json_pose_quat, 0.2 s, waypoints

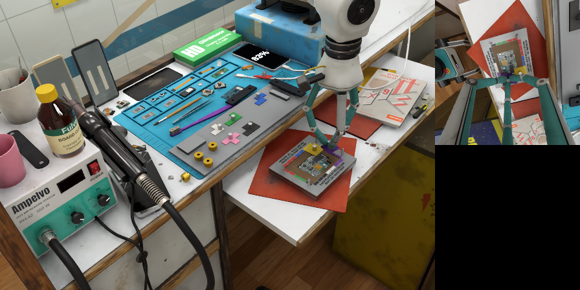R 564 -87 773, 0 0 -100, 71 -70 0, 4, tips 0 -7 199, 9 5 199, -6 4 199. Base. Camera 235 498 1339, 57 -49 -65, -70 -71 -8
{"arm": {"position": [0.564, -0.087, 0.773], "rotation": [0.000, -0.923, -0.385, 0.002], "gripper": 0.004, "thumb": [0.000, -0.007, 0.199], "index": [0.009, 0.005, 0.199], "middle": [-0.006, 0.004, 0.199]}, "base": [0.000, 0.000, 0.000]}

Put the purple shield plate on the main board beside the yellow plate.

{"arm": {"position": [0.562, -0.087, 0.761], "rotation": [0.001, -0.867, -0.498, 0.002], "gripper": 0.000, "thumb": [0.000, 0.001, 0.196], "index": [-0.004, -0.002, 0.194], "middle": [0.005, -0.001, 0.194]}}
